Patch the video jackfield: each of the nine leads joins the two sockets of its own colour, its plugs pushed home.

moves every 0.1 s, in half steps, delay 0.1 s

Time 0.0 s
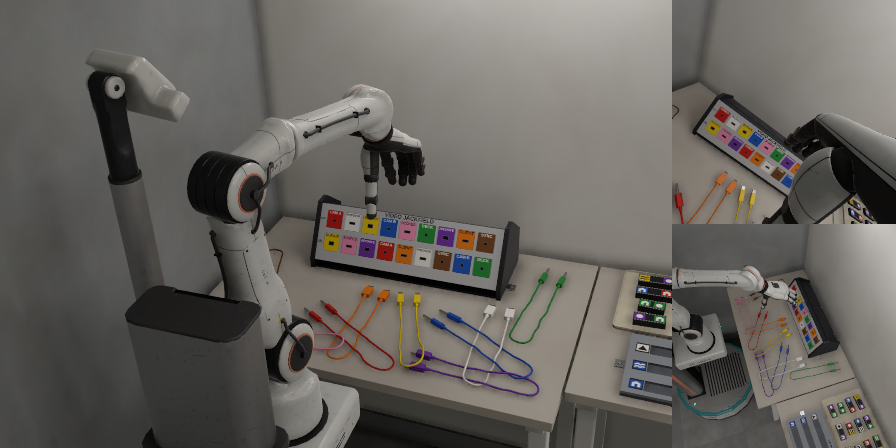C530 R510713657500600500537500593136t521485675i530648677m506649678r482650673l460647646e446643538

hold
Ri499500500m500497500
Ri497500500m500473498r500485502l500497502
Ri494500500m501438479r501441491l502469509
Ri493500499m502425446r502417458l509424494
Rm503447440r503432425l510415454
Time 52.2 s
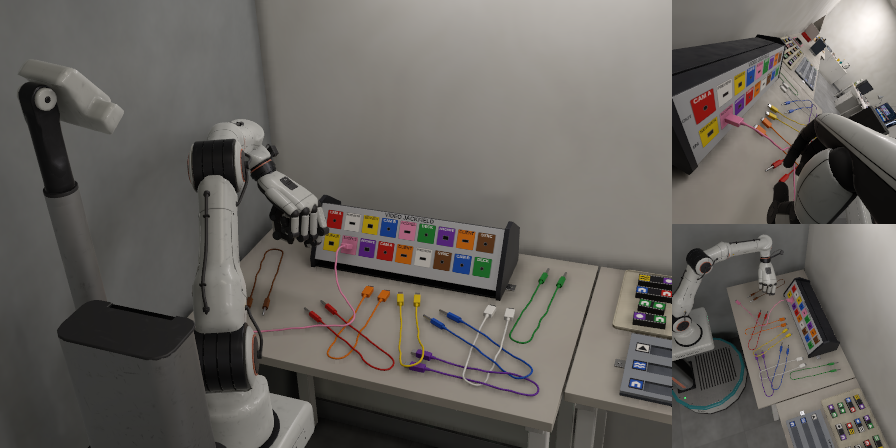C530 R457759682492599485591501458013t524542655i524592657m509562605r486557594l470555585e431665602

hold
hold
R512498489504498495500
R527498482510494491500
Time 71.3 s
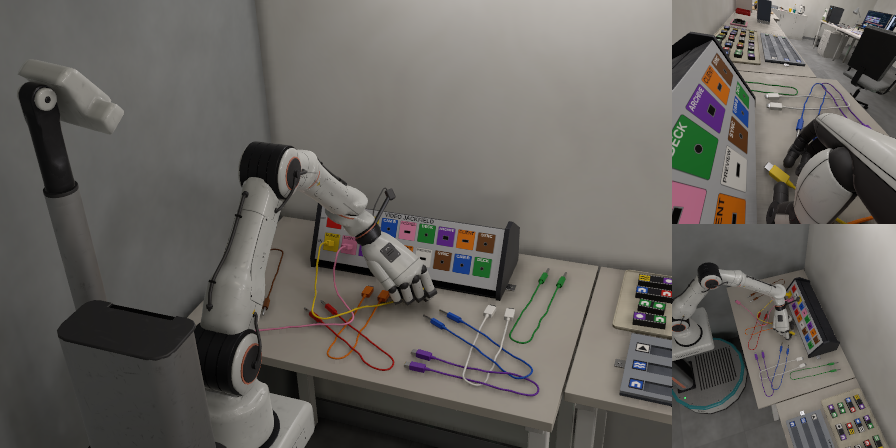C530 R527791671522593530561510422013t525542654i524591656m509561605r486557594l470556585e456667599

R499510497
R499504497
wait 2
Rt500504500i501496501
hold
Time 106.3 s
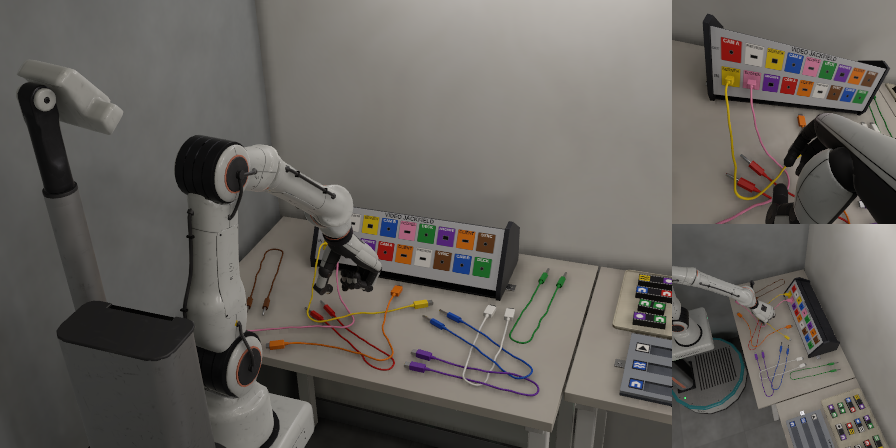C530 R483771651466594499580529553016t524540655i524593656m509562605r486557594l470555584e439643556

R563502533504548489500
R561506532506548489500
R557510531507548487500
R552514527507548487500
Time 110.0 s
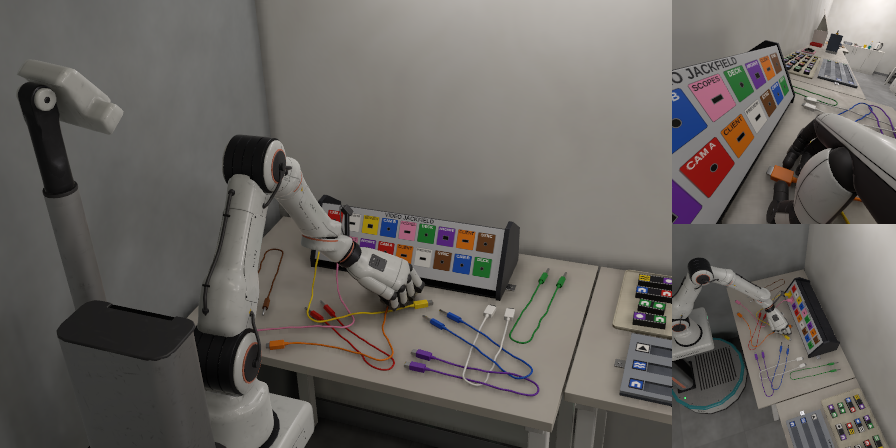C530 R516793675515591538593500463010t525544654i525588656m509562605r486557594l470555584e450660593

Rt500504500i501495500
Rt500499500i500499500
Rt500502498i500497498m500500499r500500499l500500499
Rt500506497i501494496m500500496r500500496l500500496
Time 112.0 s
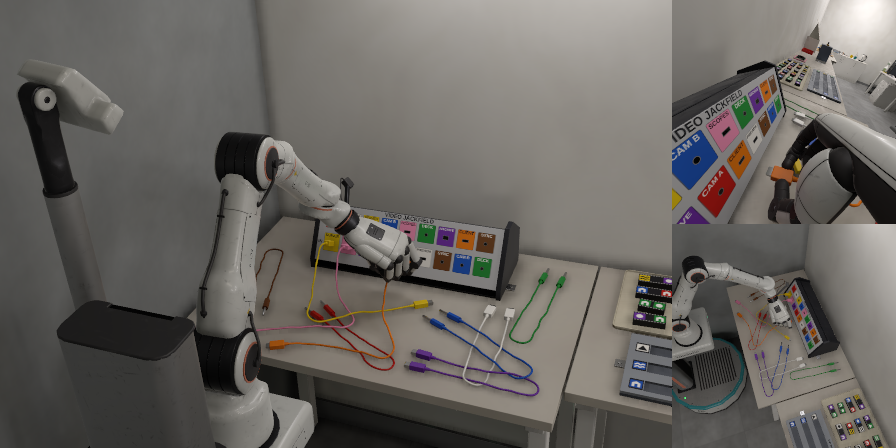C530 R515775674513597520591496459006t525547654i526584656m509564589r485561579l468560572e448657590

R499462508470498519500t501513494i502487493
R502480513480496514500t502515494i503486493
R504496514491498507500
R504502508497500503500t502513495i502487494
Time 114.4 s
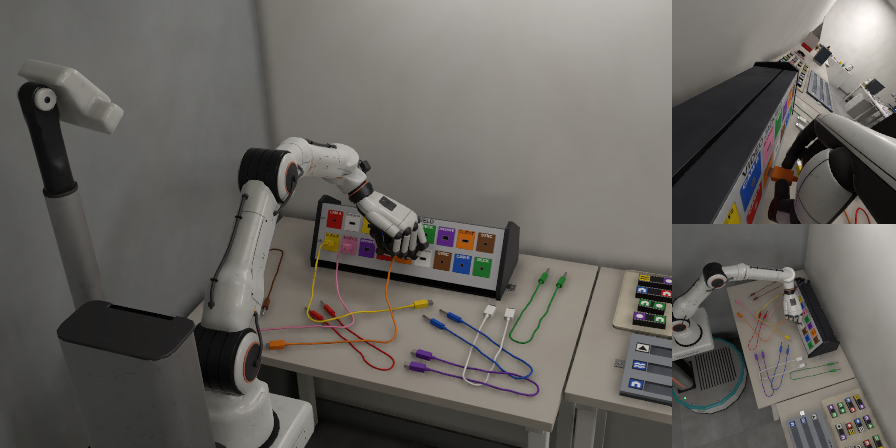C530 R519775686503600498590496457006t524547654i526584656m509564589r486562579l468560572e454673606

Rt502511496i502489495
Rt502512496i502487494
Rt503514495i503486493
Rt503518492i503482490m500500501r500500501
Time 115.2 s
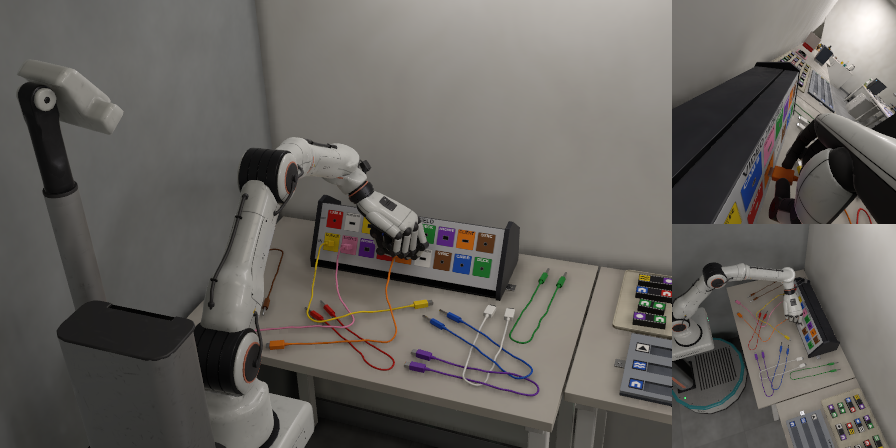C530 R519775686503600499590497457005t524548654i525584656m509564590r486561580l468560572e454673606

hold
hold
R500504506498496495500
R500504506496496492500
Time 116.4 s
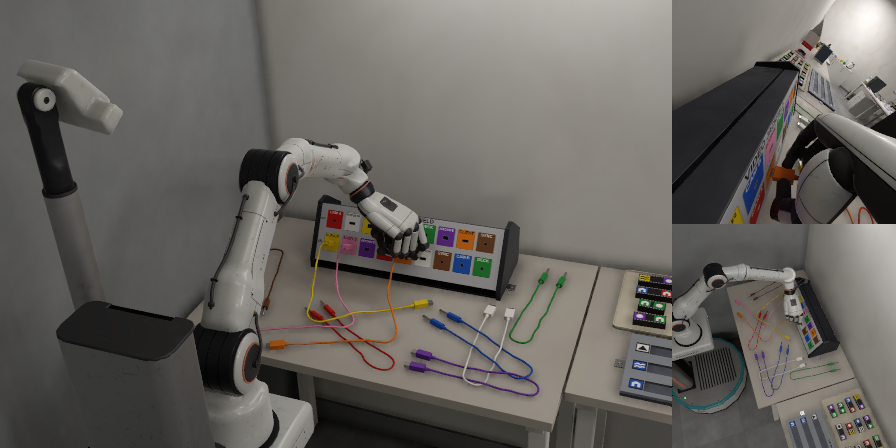C530 R519775687501600500590499456004t523549653i525584656m509564589r486561579l468560572e454674607

R500504506499496497500
R500504506504504512500
R502504507502502507500
R500506506497498497500
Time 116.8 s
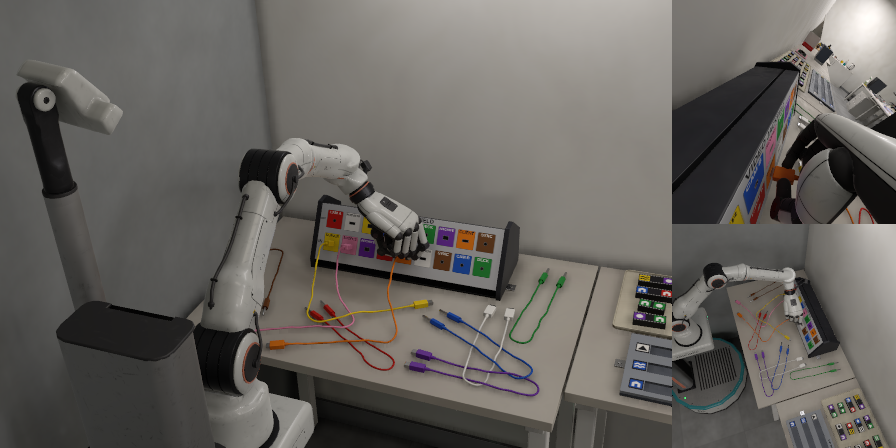C530 R519775687501600500590499456004t523549653i525584656m509564589r486561579l468560572e454674607

R499506508498496495500
hold
R500504506
hold
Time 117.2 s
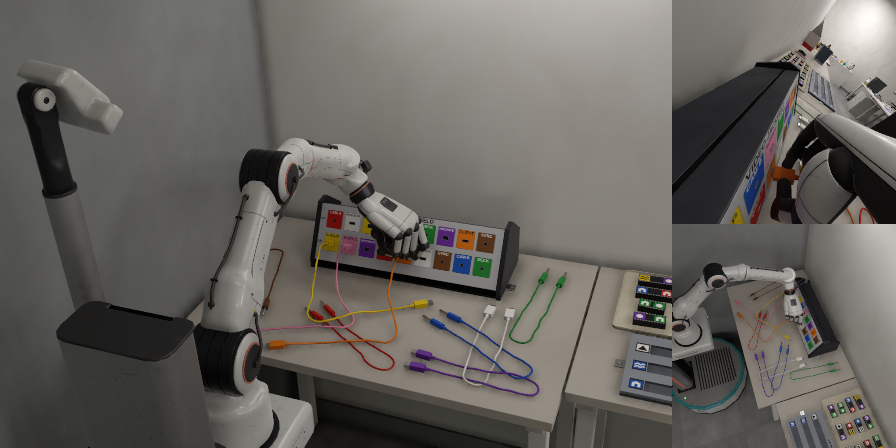C530 R520776687503600500590497457004t522549653i525584656m509564589r486561579l468560572e454674607

hold
R499506508496502499500
R499506508497506497500
R497506508497506497500
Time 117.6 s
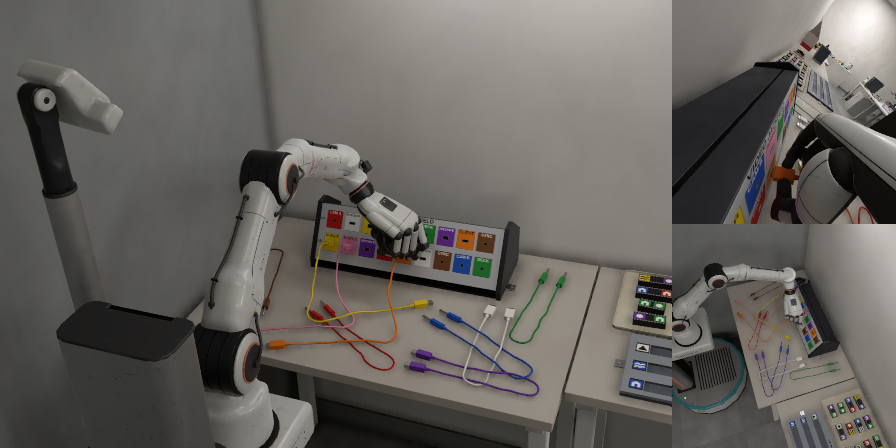C530 R520776687504600499589496455004t522549653i525584656m509564589r486561579l468560572e454674607

R497506509497504497500
R499508508
R501508509
hold
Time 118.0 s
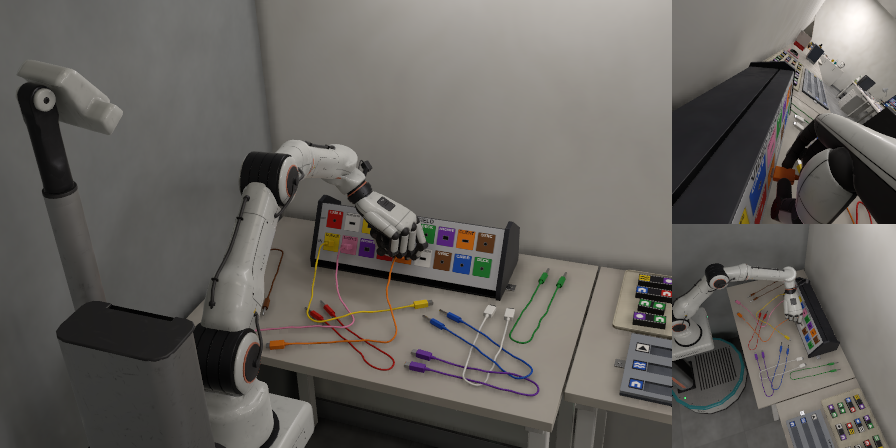C530 R519776687506600498588494452004t522549653i525584656m509564589r486561579l468560572e454676609

R500508511
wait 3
R502508511497494497500
R502508511496494494500
R502508511499500502500
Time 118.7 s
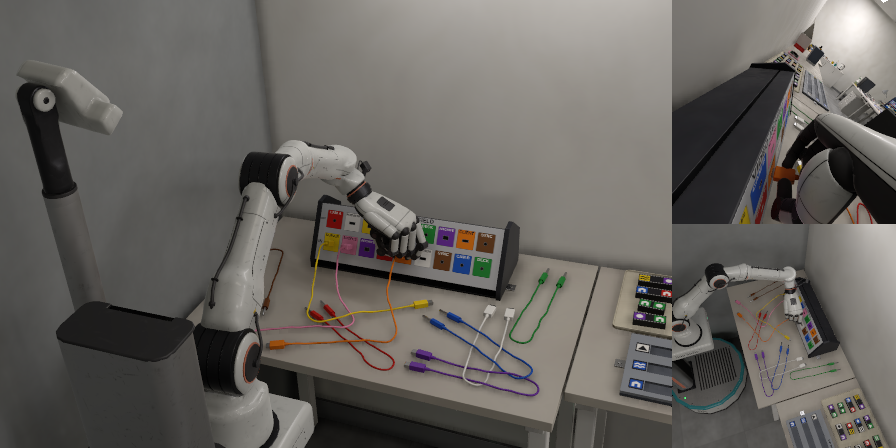C530 R519776687507600497588492453004t522549653i525585656m509564589r486561579l468560572e454676609

R502508511502504511500
R502510511499498502500
R500510511495492490500
R499506508498498499500
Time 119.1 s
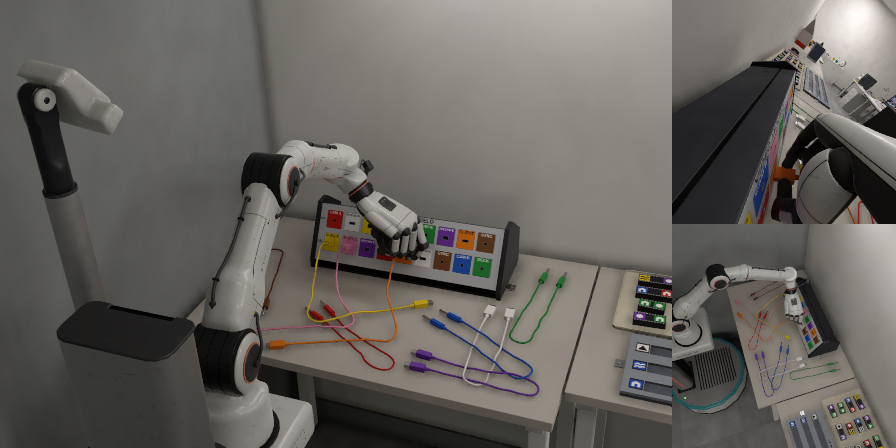C530 R520776688506600498588494452004t521549653i525585657m509564589r486561579l468560572e454677609

R502506507502504511500
R502506507499498502500
R500506506495492490500
R499506508499498497500
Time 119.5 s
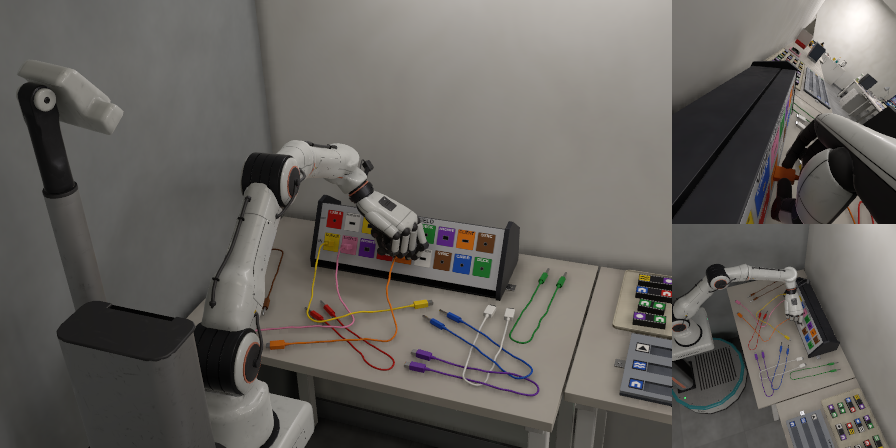C530 R520776688506600498588494453004t522549653i525585657m509564589r486561579l468560572e454677609

R502506507503506510500
R502506507502502507500
R501508509497494497500
hold
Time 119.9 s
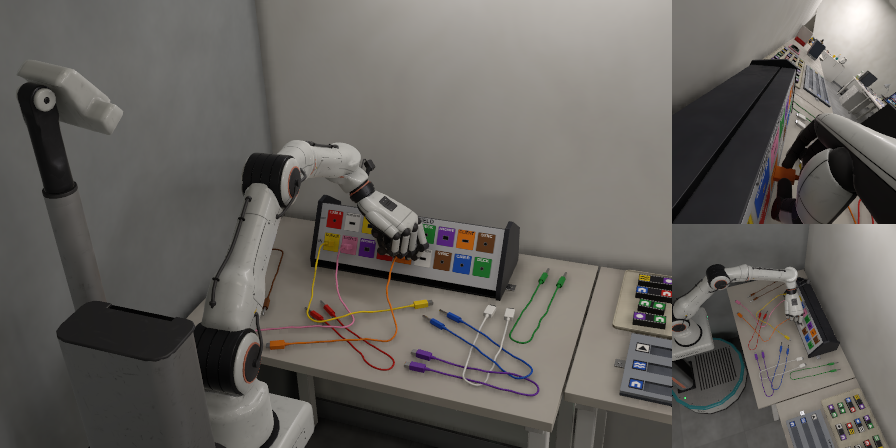C530 R520776688504600499587496451004t521549653i525584657m509564589r486561579l468560572e455677609

hold
R502506507t505520491i505478488
Rt502507497i502492497
R501504504t500499500i500500501
R499500504i500501500
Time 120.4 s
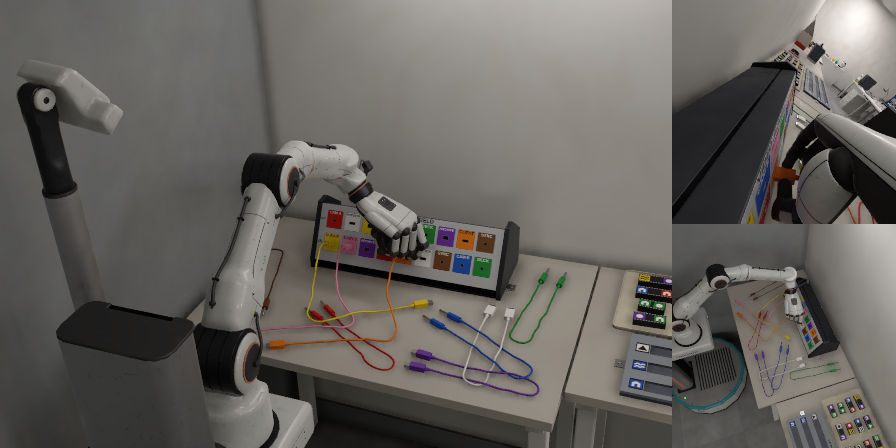C530 R520776688505600498588494452004t521549653i525585657m509564589r486561579l468560572e454677610

R497494501t501498500i500501500
R499486497t501498500i500501499
R498472493499496504500t501495500i500504499m500499503r500499502l500499502
R500462489497490508500t502496501m500499508
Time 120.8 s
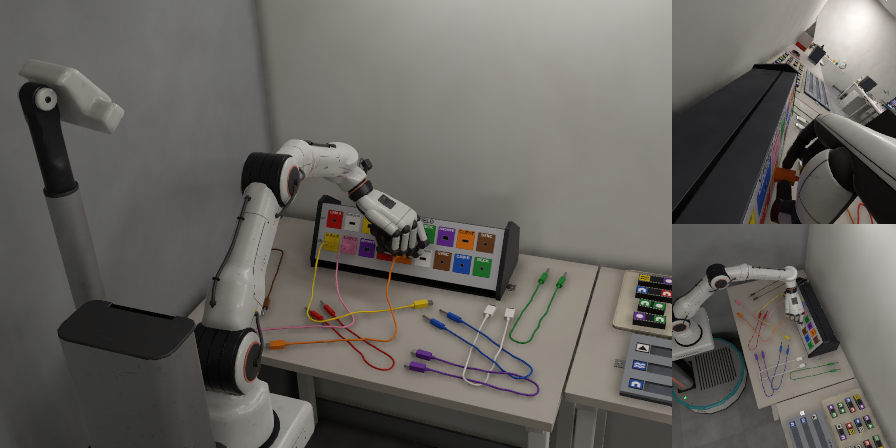C530 R520773688504600497589495454009t522546653i525589657m509563589r486561580l468559572e454676609

R502456484497476514500m500497510r500497508l501497507
R505456479498464525500m500499510r500498505l502496506
R509462469499452534500t501499501i500499500m500500508r500496506l501498507
R512472460500440536500r500497505l501500505
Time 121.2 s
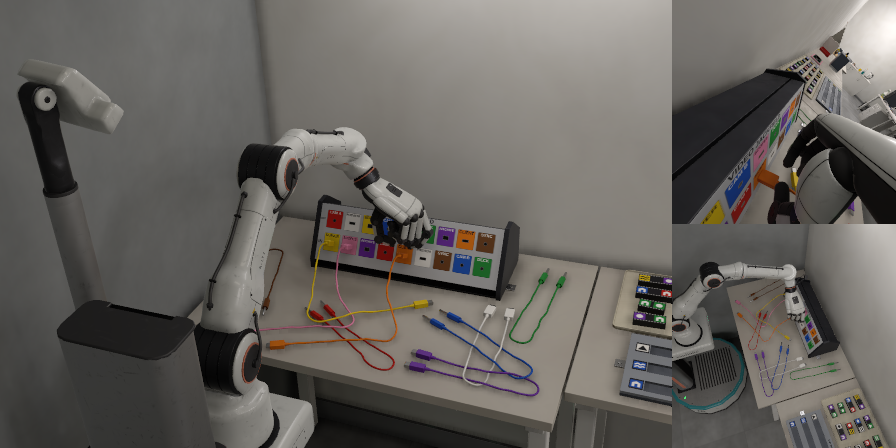C530 R519766685492600495596507473012t523543654i525592657m509561601r486558586l469555579e454669602

R515478444503436535500m500500503
R518484432505438534500r500500503l501500503
R517492421508442530500r500501502
R516498412512446527500r500501502
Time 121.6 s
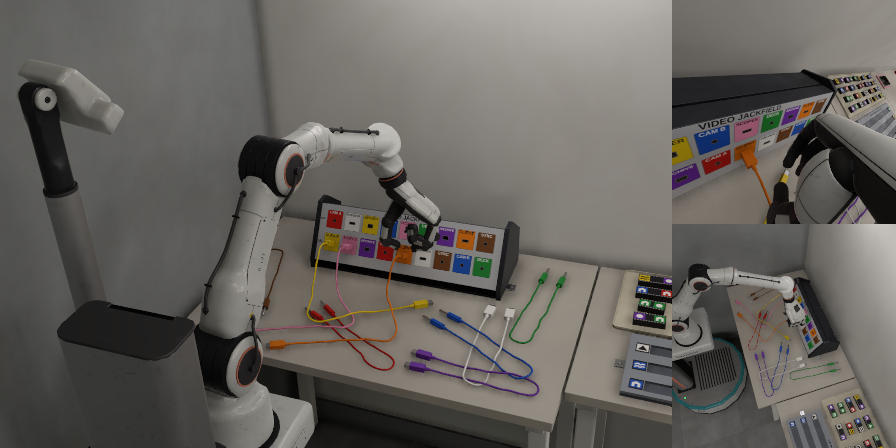C530 R522762672471595486593532520013t524542655i525591657m509561605r486556592l470556584e458659588

R517504402514452522500r500501502
R517510398517458519500
R517518391519464517500
R518524388520468516500
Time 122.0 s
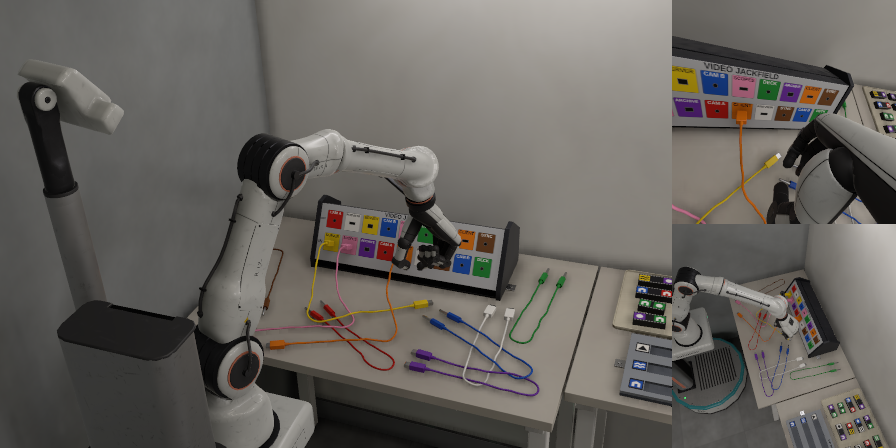C530 R526764648461591484571541558013t524542655i525591657m509561605r486557594l470556585e461652570

R518528388521472514500
R516534387524476511500
R514540386527482507500
R513544390528486504500
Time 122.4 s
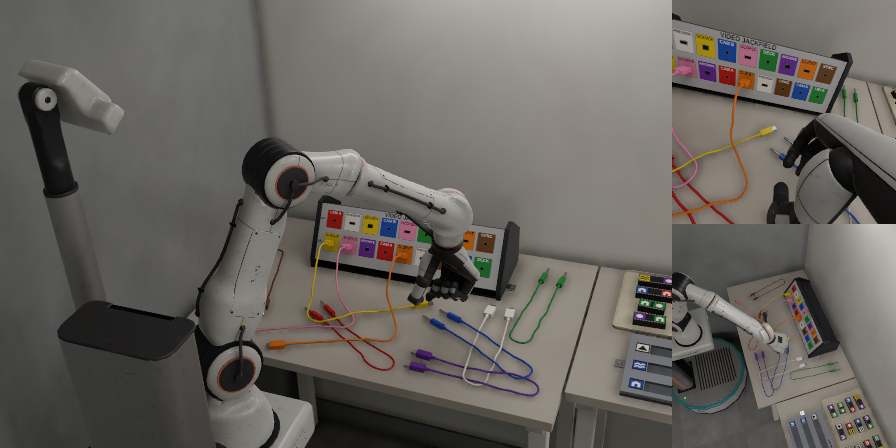C530 R529770627457590491557535575013t524542655i525591657m509561605r486557594l470556585e464650562

R512544405527490501500
R510542423523494500500
R506530447517496500500
R501518466511498500500
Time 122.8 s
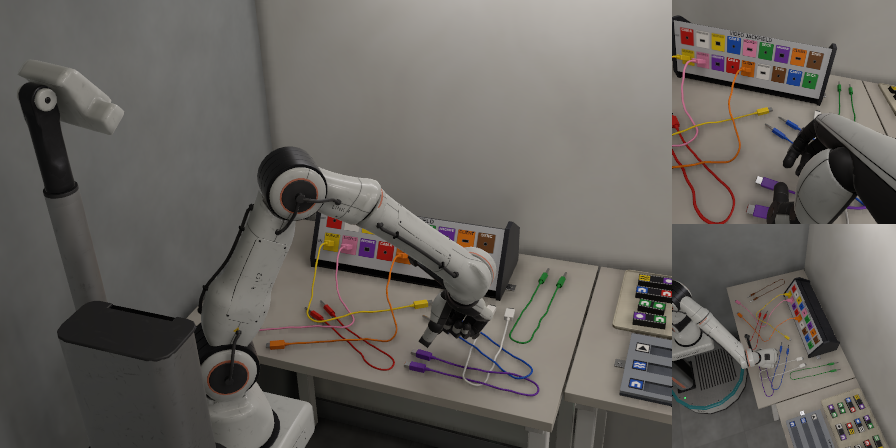C530 R532779609456590506551520583013t524542655i525591657m509561605r486557594l470556585e470651554

R500508487
R499502497
hold
hold
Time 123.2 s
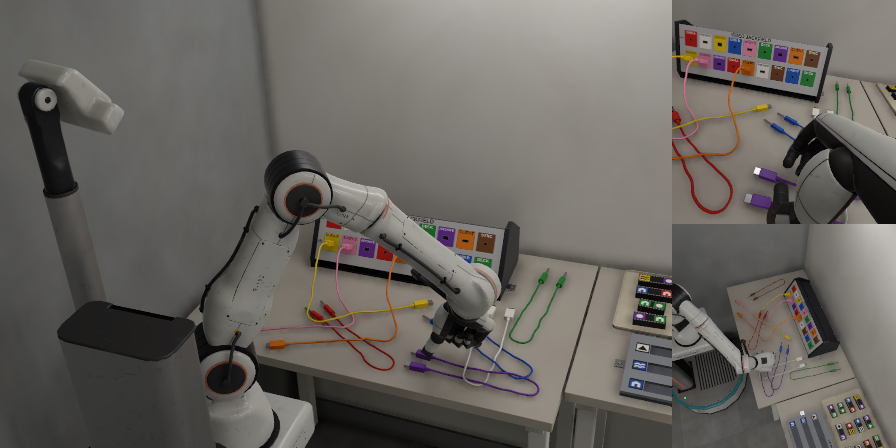C530 R533781606456589509551517584013t524542655i525591657m509561605r486557594l470556585e472652552

hold
hold
R497500501
hold
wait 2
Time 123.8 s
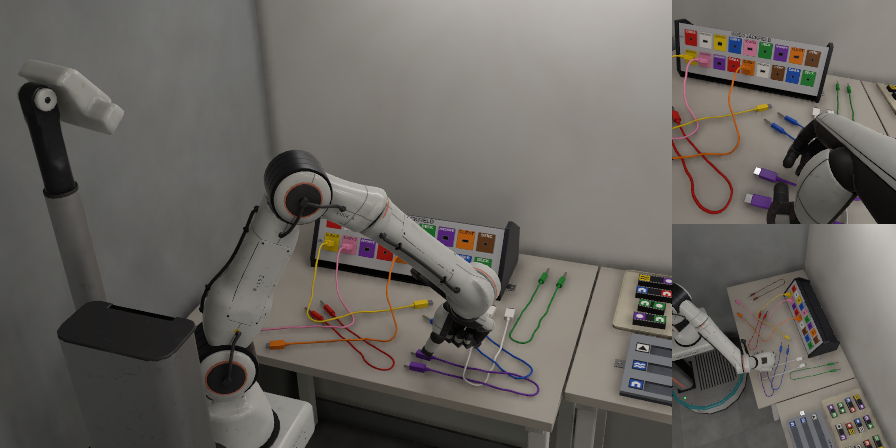C530 R532781606456589508551517584013t524542655i525591657m509561605r486557594l470556585e472652552

R488510511500498500500
R478522522500494500500
R478538522501494498500
R486548514501496498500
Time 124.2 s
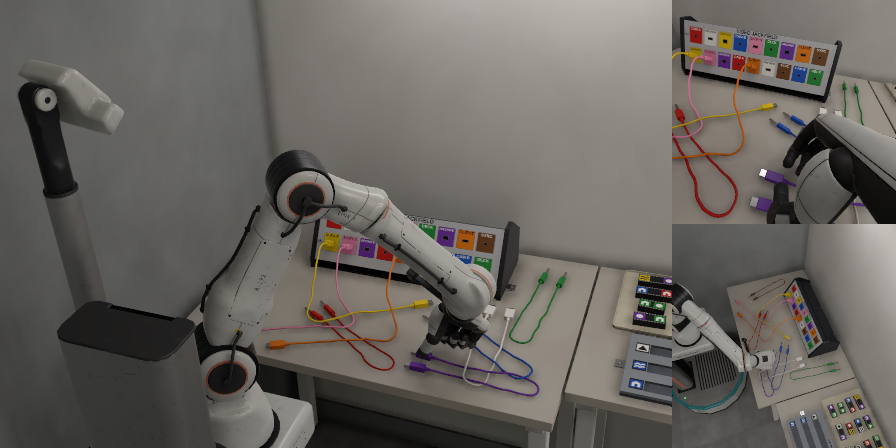C530 R529786610456590507548517586013t524542655i525591657m509561605r486557594l470556585e474654554

R492540506
R497522501
hold
hold
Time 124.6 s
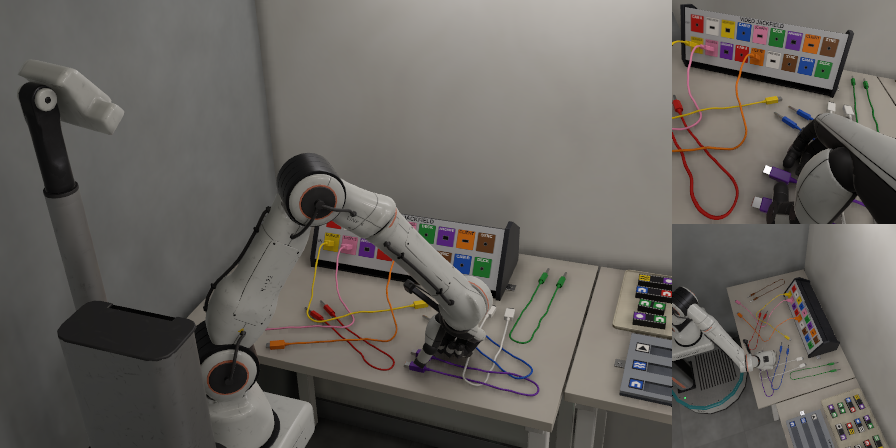C530 R528792611456589507548517586012t525542655i525591657m509561605r486557594l470556585e477656556

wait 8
Ri499500500
Rt499500500
hold
hold
Rt500503499i500497499m500501500r500501499l500500499
R501500503504500495500t500506498i501494497m500500496r500501496l500500497
R503500510508502490500t501510497i502490496m500499495r500500496l501500496
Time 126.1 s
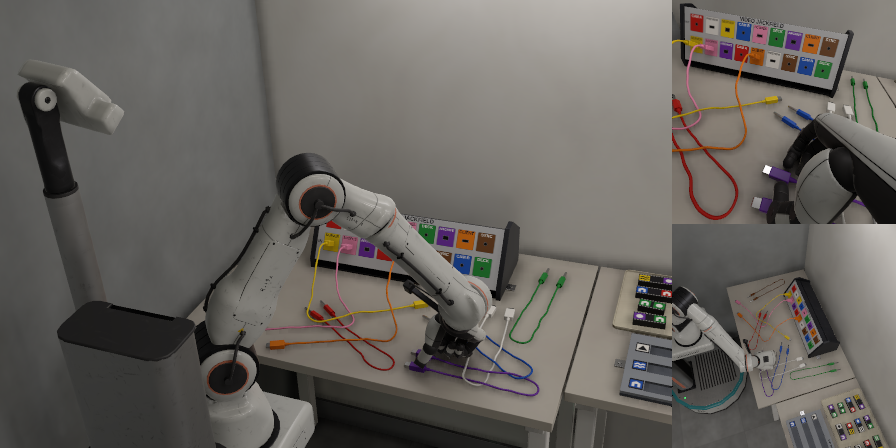C530 R529792611457590507548516586010t524544654i525589656m509562605r486557593l470556584e477656556

R506498513509502486500t501509497i502491497m500500495r500500496l501501496
R507496515510502484500m500500495r500500496l501501496
R506496513512502485500t500504499m500500496r500500496l501501497
R505496510509502486500t500503500i500497499m500500496r499501496l500501497
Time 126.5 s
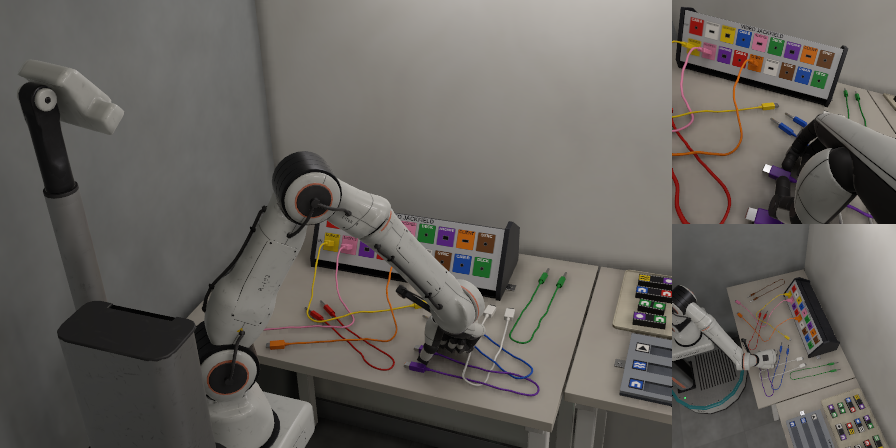C530 R531792614466593514550505586001t525550652i526583654m509561597r486557587l470557579e475655555

R504498506505502491500t500501500i500497500m500500496r499501496l500501497
Rt500501500i500498500m500500496r500501496l500501497
Rm500501497r500501497l500501497
Rt500500501i500499500m500502500r500502499l500500499
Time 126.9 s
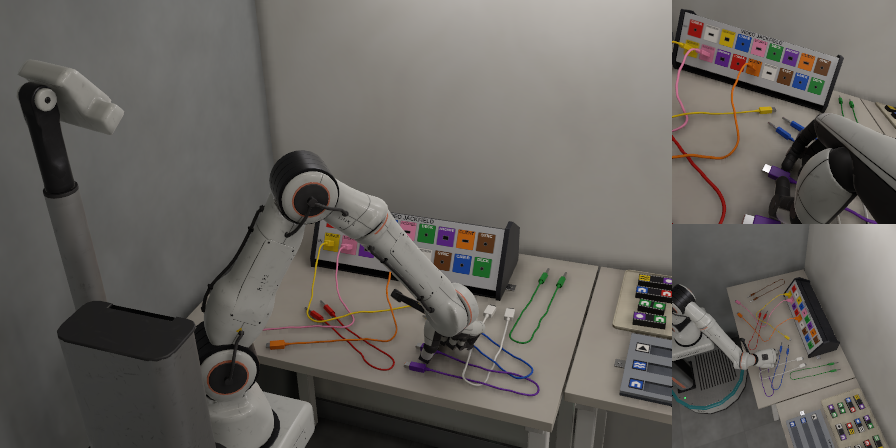C530 R532792616471594517551500586001t525550653i526583655m509562592r486558582l469558574e474654555

Rm500501503r499501502l500499502
Rt500502500i500498499m500500505r500500504l501499504
R497500501t500505498i501495498m500500502r500500502l501500502
Rt500508497i501491496m500500498r500501499l501501499
